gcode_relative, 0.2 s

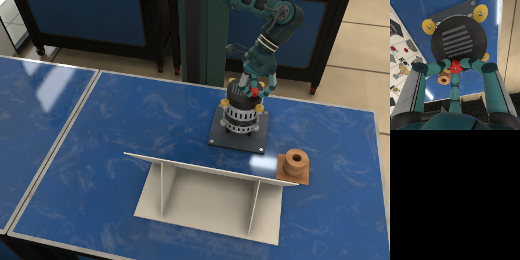R 56 557 212, 0 0 -100, -100 4 0, 24, tips 0 -19 151, 18 11 151, -17 10 152. Base. Camera 614 1116 981, -33 -53 -78, -84 54 -1

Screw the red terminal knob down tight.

G91 G1 X-0.3 Y0.4 Z0.0 A0.0 B-0.1 C-8.3 S8.7
M100 (thumb) 0.0 -1.8 0.5
M100 (index) 0.6 0.5 0.4
M100 (middle) -2.2 1.4 1.3
